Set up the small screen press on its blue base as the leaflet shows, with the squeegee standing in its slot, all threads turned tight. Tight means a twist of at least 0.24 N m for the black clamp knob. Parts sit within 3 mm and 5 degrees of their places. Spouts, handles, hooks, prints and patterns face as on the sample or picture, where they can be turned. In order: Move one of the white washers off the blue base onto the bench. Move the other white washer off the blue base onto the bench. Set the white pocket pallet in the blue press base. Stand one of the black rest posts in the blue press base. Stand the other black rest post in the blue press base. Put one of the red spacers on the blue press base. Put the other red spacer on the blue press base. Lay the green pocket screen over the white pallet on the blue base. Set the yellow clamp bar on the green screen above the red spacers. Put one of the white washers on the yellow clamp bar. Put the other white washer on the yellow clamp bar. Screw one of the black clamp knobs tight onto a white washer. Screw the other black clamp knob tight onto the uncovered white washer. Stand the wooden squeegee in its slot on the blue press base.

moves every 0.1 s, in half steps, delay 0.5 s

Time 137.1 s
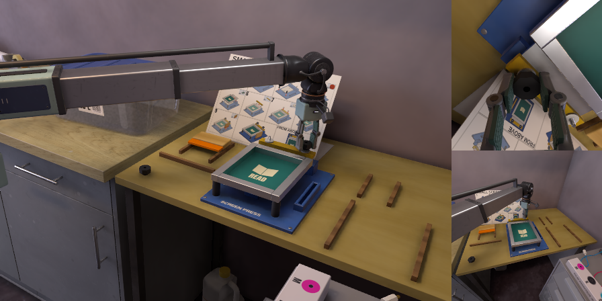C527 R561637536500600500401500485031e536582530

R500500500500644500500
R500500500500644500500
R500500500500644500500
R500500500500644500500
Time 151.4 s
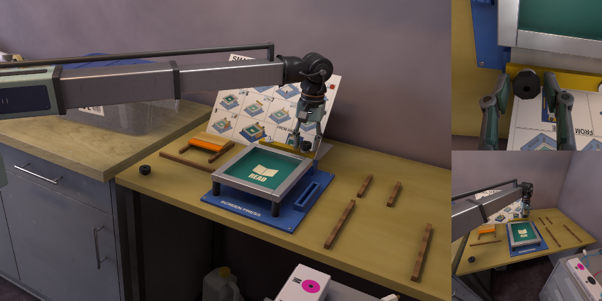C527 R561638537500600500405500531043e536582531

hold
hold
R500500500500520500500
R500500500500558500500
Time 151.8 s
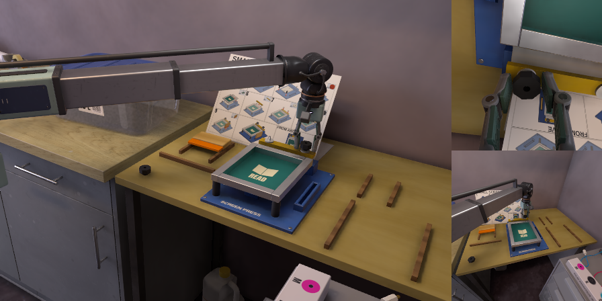C527 R561638537500600500404500529031e536582531

R500500500500594500500
R500500500500616500500
R500500500500624500500
R500500500500626500500
R500500500500606500500
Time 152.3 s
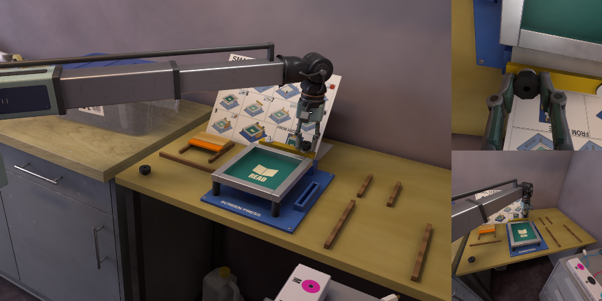C527 R561638537500600500407500538031e536582531

R500500500500570500500
R498500501500536500500
hold
hold
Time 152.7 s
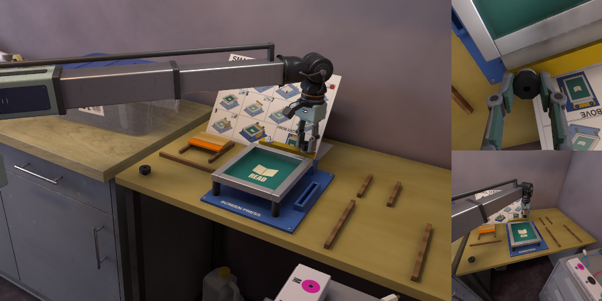C527 R561638537500600500448500585031e536582531

hold
hold
R498500501500538500500
R498500501500576500500
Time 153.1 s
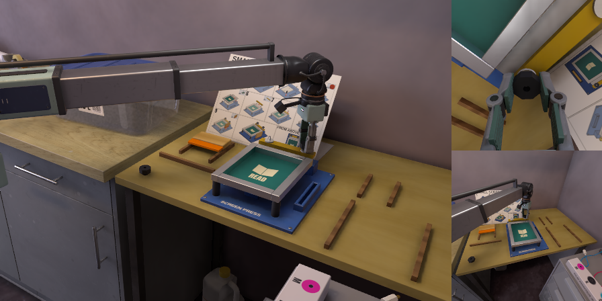C527 R561638537500600500476500597031e536582531

R498500501500608500500
R498500501500622500500
R498502501500626500500
R498502501500622500500
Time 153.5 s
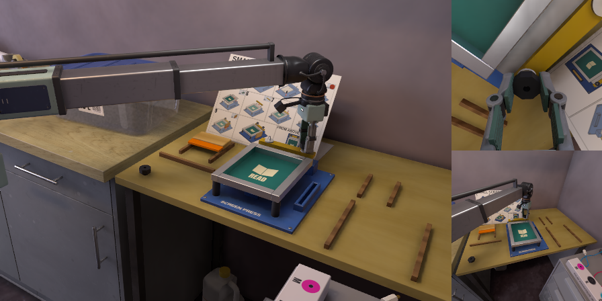C527 R561638537500600500480500598031e536582531

R498502501500590500500
R498500501500554500500
hold
hold
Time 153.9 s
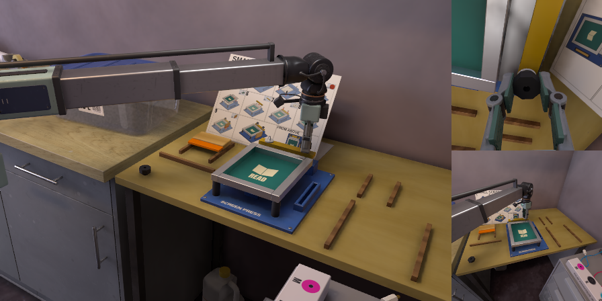C527 R561638536500600500539500592031e536582531

hold
hold
R499500503500534500500
R499502503500568500500
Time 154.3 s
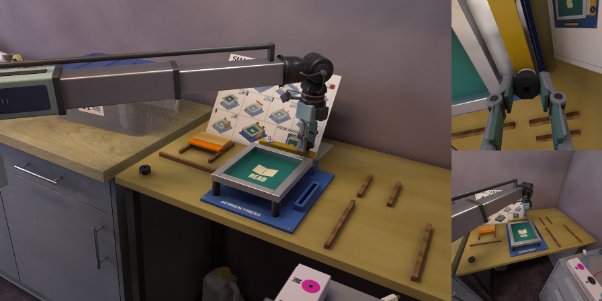C527 R561638536500600500571500570031e536582531

R499502503500596500500
R499502503500608500500
R501502502500612500500
R501502502500608500500
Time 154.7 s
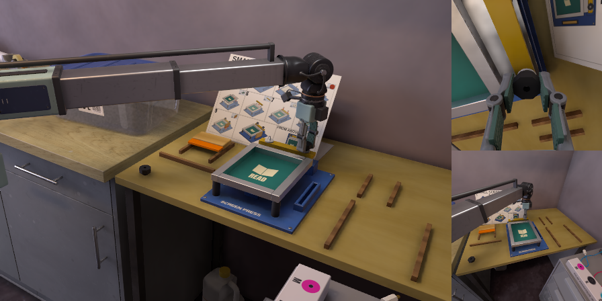C527 R561638536500600500574500567031e536582531

R501502502500580500500
hold
hold
hold
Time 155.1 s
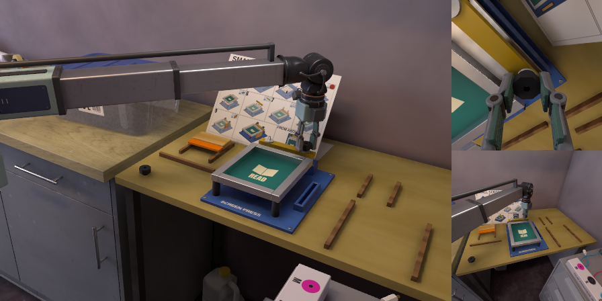C527 R561638536500600500598500520031e536582531

hold
hold
R501502502500534500500
R501502502500566500500
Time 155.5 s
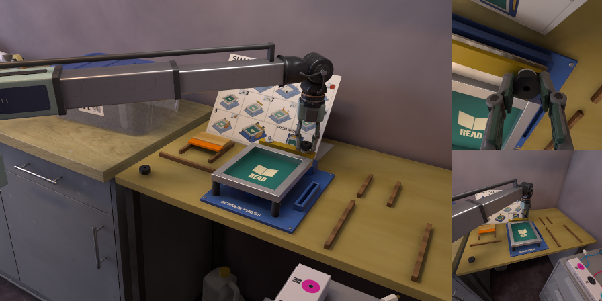C527 R561638536500600500599500485031e536582531

R501502502500594500500
R501502502500600500500
R501502502500576500500
R501502502500546500500
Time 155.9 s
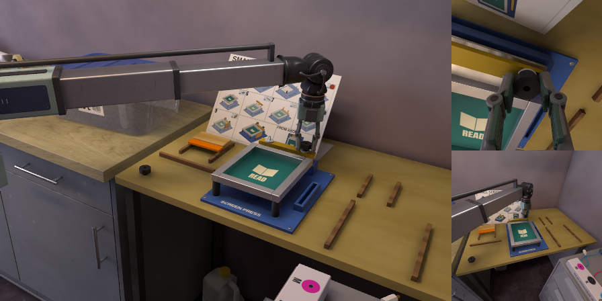C527 R560638536500600500598500482031e536582531

hold
hold
hold
hold
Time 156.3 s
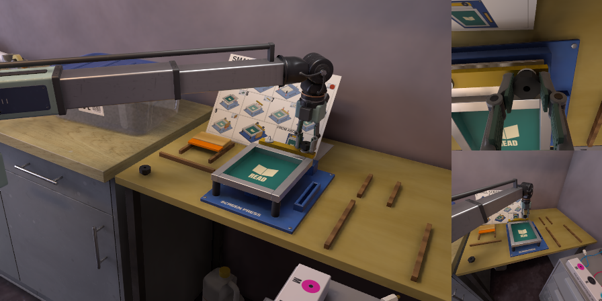C527 R560638536500600500578500438031e536582531

R501502502500544500500
R501502502500582500500
R501502502500582500500
R501502502500554500500
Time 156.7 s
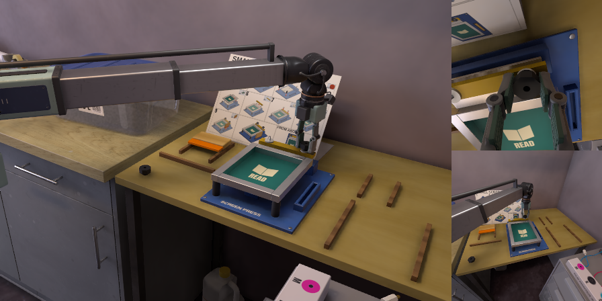C527 R560638536500600500573500431031e536582531

hold
hold
hold
hold
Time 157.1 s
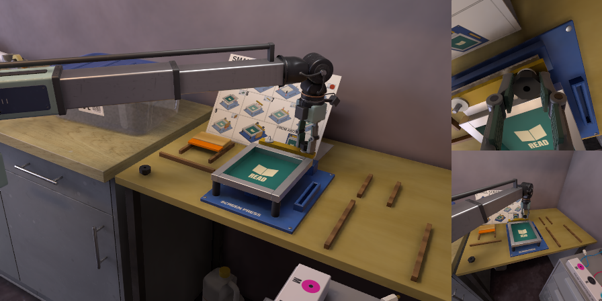C527 R560638536500600500549500413031e536582531

R503502501500500500512
hold
hold
R500500500
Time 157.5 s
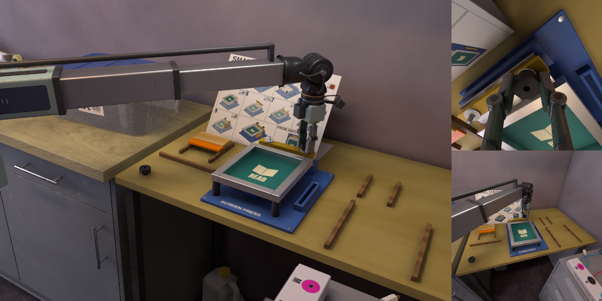C527 R560638536500600500540500408031e536582531

R499498498500496500500
R500500500500476500500
R500500500500450500500
R500500500500416500500
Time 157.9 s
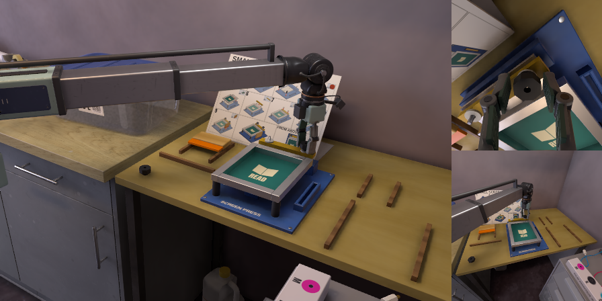C527 R561638537500600500539500408043e536583531

R500500500500388500500
R500500500500370500500
R500500500500362500500
R500500500500360500500
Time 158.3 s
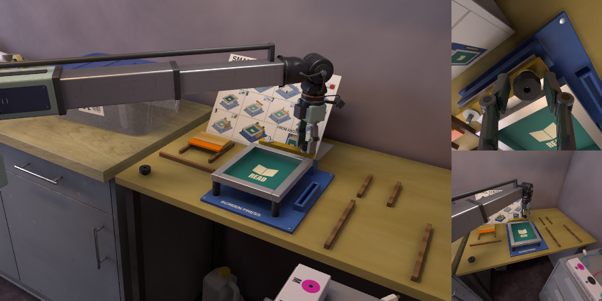C527 R561638537500600500548500412043e536583531

R500500500500362500500
R500500500500378500500
R500500500500400500500
R500500500500434500500
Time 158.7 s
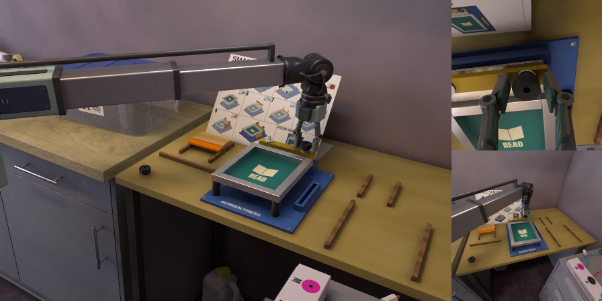C527 R561638537500600500591500458043e536583531

hold
hold
R500500500500496500460
R500500500500498500460
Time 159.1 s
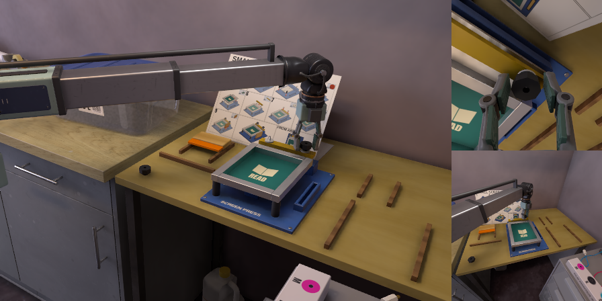C527 R561638537500600500597500525043e536583531

R500500500500500500460
R500500500500500500461
hold
hold
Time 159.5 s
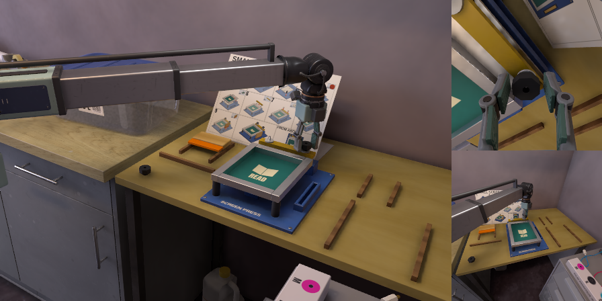C527 R561638537500600500592500539043e536583531

R500500500500506500500
R500500500500534500500
R501500502500566500500
R501500502500592500500
R501500502499598498500
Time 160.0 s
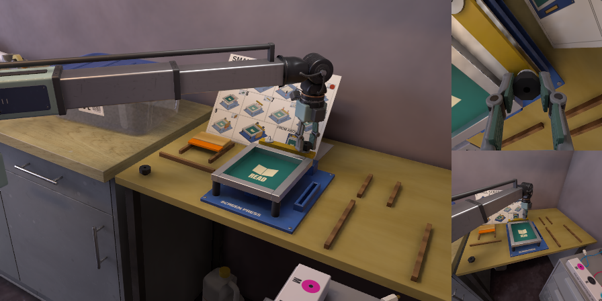C527 R560638537500600500592500540031e536583531

R500500500499576498500
hold
hold
hold
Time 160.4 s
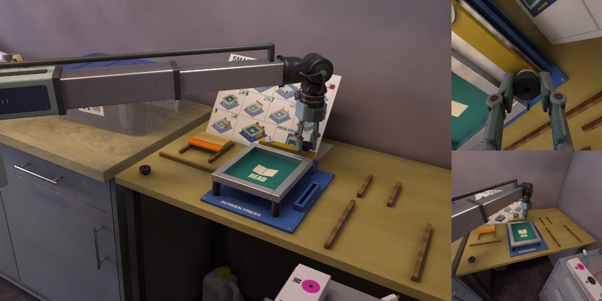C527 R561638537500600500599500514031e536583531

hold
hold
R501500502499534498500
R501500502499568498500
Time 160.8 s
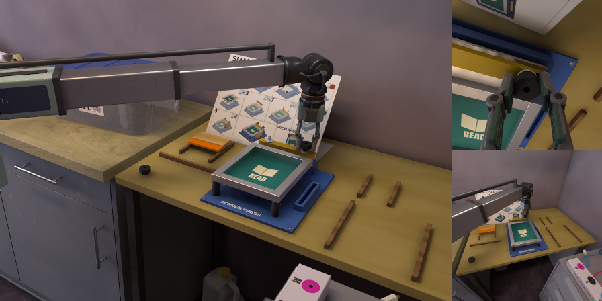C527 R561638537500600500598500482031e536583531

R501500502499594498500
R500500500499600498500
R500500500499576498500
hold
hold
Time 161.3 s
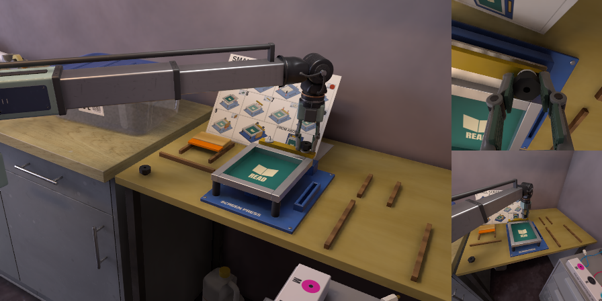C527 R561638537500600500597500474031e536583531

hold
hold
hold
R501500502499500498512
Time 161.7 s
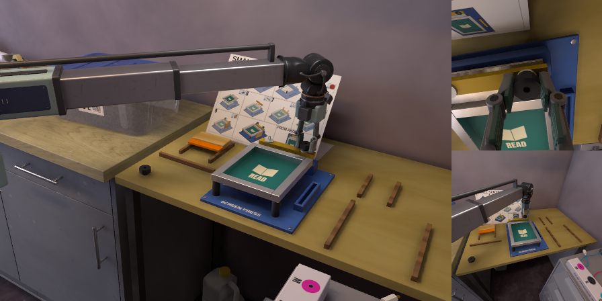C527 R561638537500600500573500432031e536583531

hold
hold
hold
R499500498500496500500
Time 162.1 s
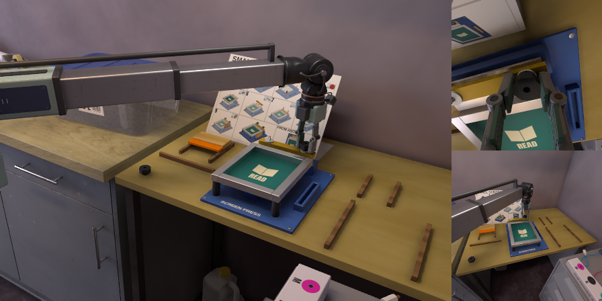C527 R561638537500600500570500429031e536583531

R500500500500478500500
R500500500500452500500
R500500500500416500500
R500500500500388500500
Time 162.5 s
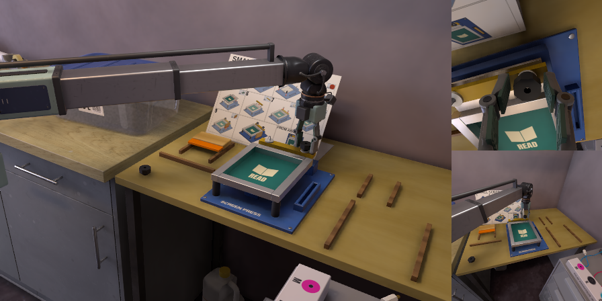C527 R561638537500600500570500429043e536583531

R500500500500370500500
R500500500500362500500
R500500500500360500500
R500500500500362500500
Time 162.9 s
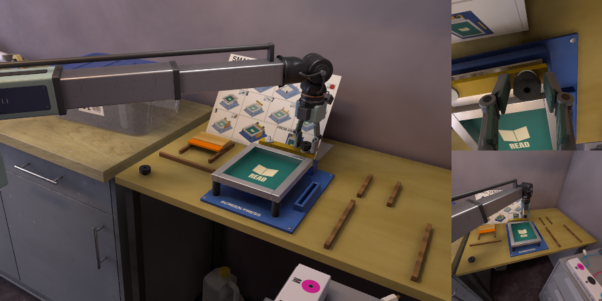C527 R561638537500600500583500445043e536583531

R500500500500378500500
R500500500498400501500
R500500500498434501500
hold
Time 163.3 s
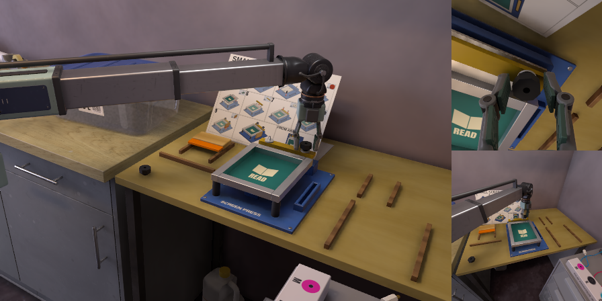C527 R561638537500600500600500503043e536583531

R500500500500486500500
R500500500500496500460
R500500500500500500460
R500500500500500500460
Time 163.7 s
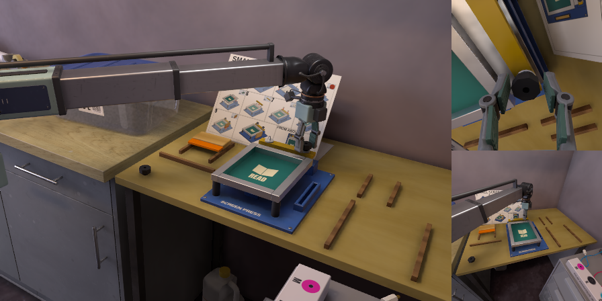C527 R561638537500600500575500566043e536583531

R500500500500500500463
hold
hold
R500500500502506499500
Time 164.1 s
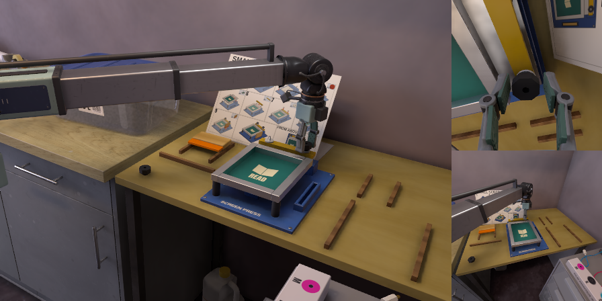C527 R561638537500600500571500570037e536583531

R501500502502534499500
R501500502502566499500
R501500502502592499500
R503500501502598499500
R503500501502576499500
hold
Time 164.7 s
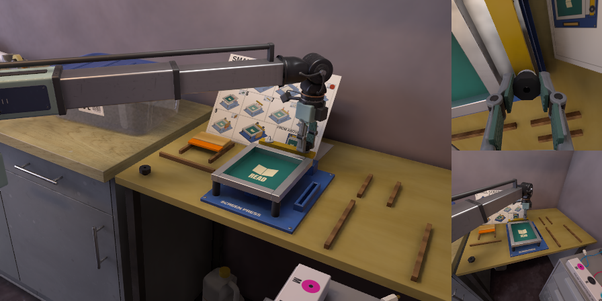C527 R560638537500600499572500569031e536583531

hold
hold
hold
hold
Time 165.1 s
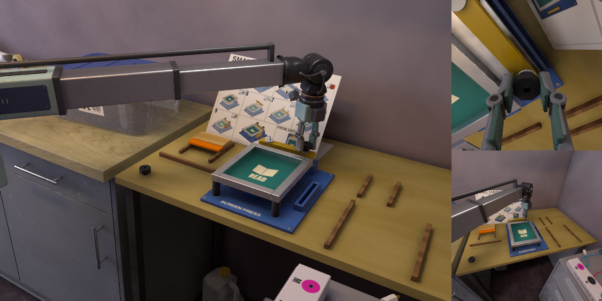C527 R560638537500600499595500531031e536583531

R501500502502532499500
R501500502501566497500
R501500502501594497500
R501500502499600498500
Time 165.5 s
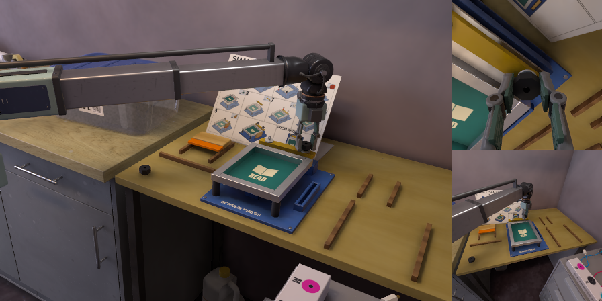C527 R561638537500600500598500518031e536583531

R500500500499576498500
hold
hold
R500500500499506498500
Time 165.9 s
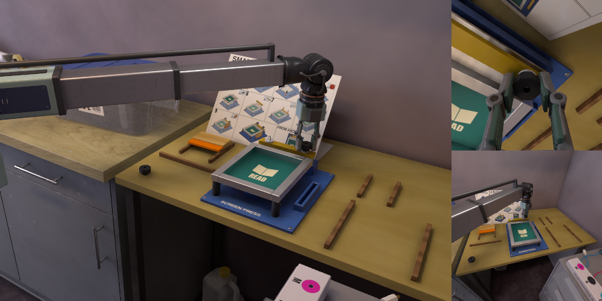C527 R561638537500600500600500498031e536583531

hold
hold
R501500502499534498500
R501500502499568498500
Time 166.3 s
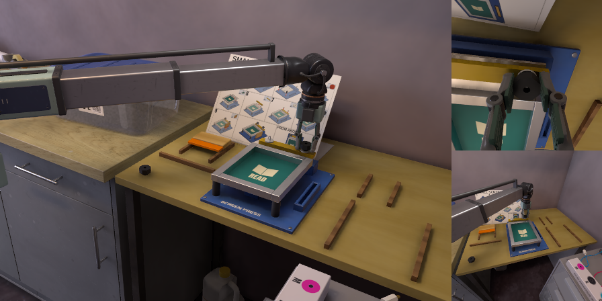C527 R561638537499600500592500462031e537583531

R501500502499596498500
R500500500499600498500
R500500500499576498500
R500500500499546498500
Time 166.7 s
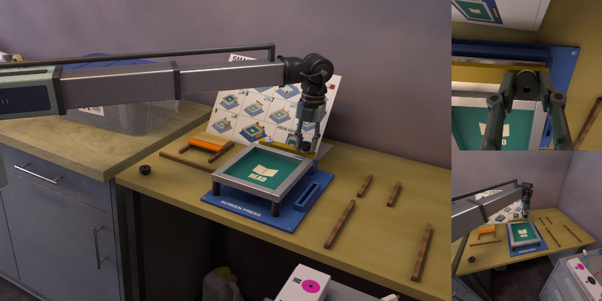C527 R561638537499600500591500459031e537583531

hold
hold
hold
hold
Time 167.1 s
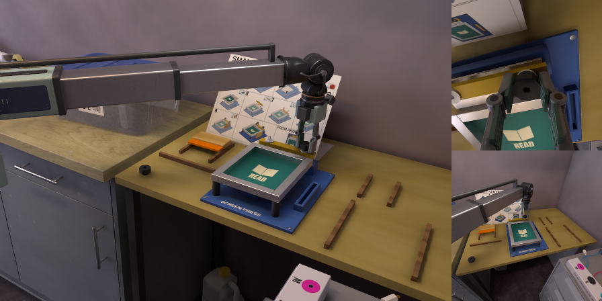C527 R561638537499600500568500427031e537583531

R501500502499504498520
hold
hold
hold
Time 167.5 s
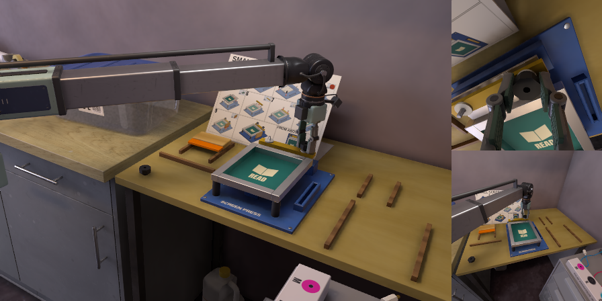C527 R561638537500600500554500416031e536583531

hold
R499500498500500500500
hold
hold
hold
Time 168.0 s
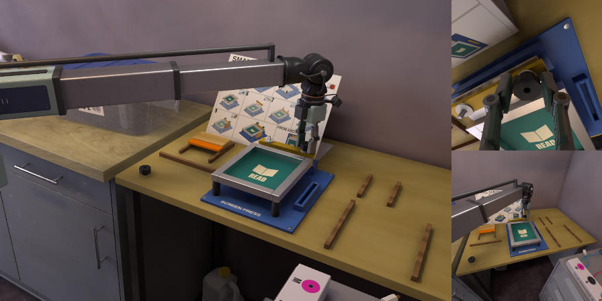C527 R561638537500600500553500415046e536583531

hold
R500488500
R496472500500496500500
R476456499500480500500
R448448496500458500500
R410462493500426500500
R378482489499400498493
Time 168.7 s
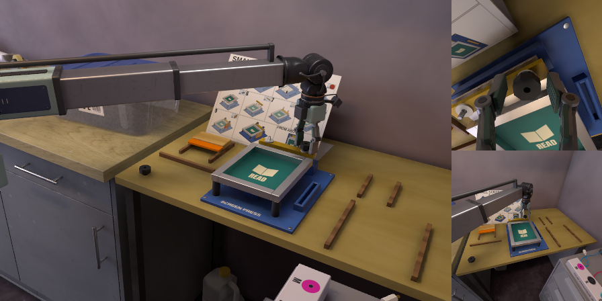C527 R561638537500600500552500415051e536583531

R357500487499382498500
R349510486499374498500
R347512487499372498500
R345512488499370498500
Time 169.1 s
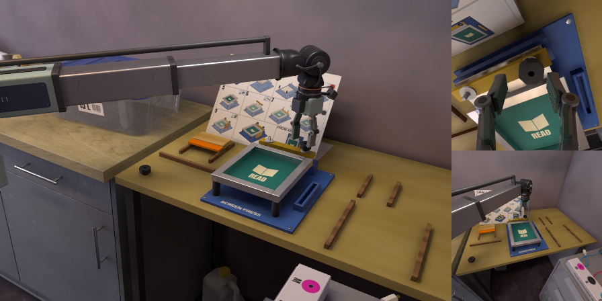C527 R555631536500600500567500426051e530576530

R345512488497370499500
R346512485497368499500
R346512485497368499500
R347512487497368499500
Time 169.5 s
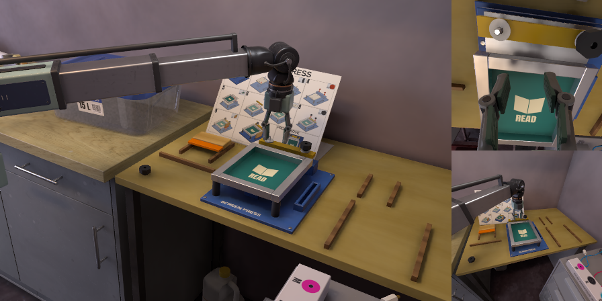C527 R532632534502600500598498481044e507577528

R345512488497368499500
R347514487497368499500
R346518485496368500500
R349522486496368500500
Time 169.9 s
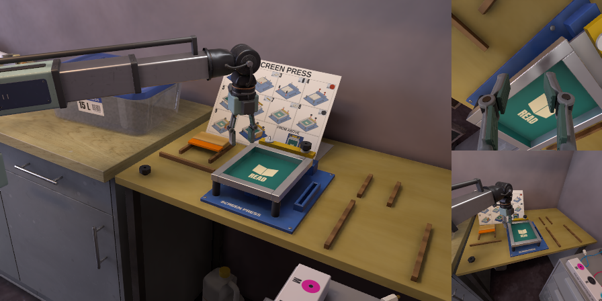C527 R507634532503600500587498550044e482579525

R347528487496370502500
R349532488496370502500
R357534487497376503500
R371534487497386503500
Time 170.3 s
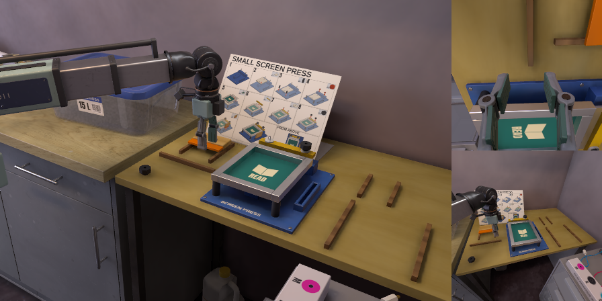C527 R483636530503600501533498594044e458581522

R398528491497410503500
R425520493497434503500
R457512496499462503500
hold
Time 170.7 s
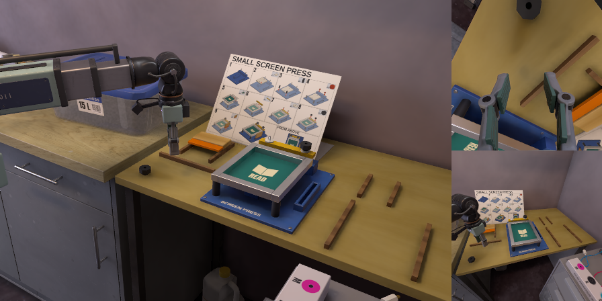C527 R460640528502600501464500593044e435585519

hold
hold
hold
R500508500
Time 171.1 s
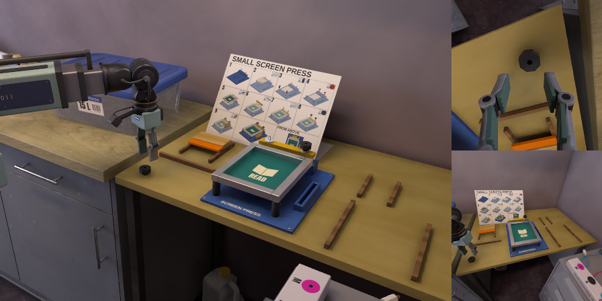C527 R446644526501600500429501571044e422588517

R499518498500498500500
R501534497
R500546496
R501548497500498500500
R499544498
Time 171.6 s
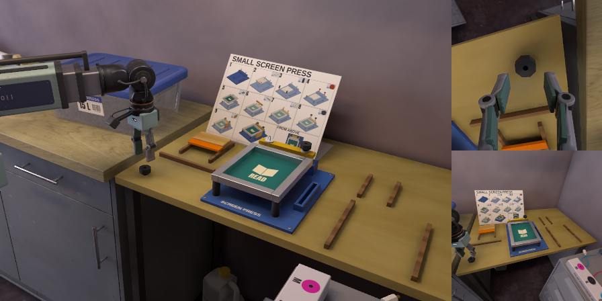C527 R445645527500600500427500569044e421589517

R500536500
R500528500
R500518500
R500510500
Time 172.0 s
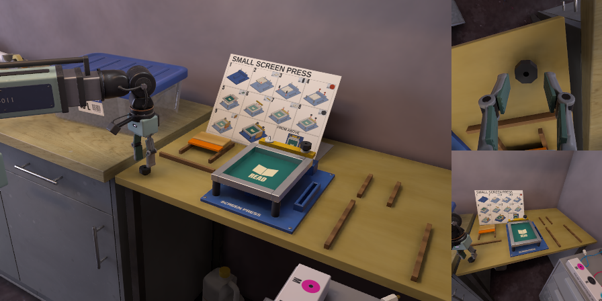C527 R445651526500600500426500568044e421594517

hold
R500502500500500500460
R500500500500500500460
R500500500500500500460
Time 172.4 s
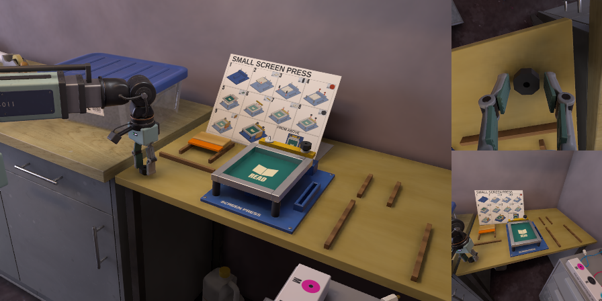C527 R445656526500600500426500567044e421598517

hold
R500500500500500500468
hold
hold
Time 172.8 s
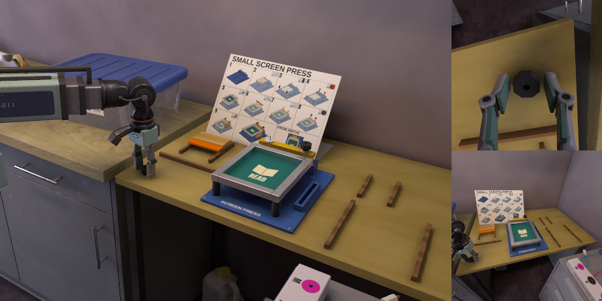C527 R445656526500600500426500567043e421598517

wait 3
R500488500
R500476500
R500466500
R500464500
R500472500
hold
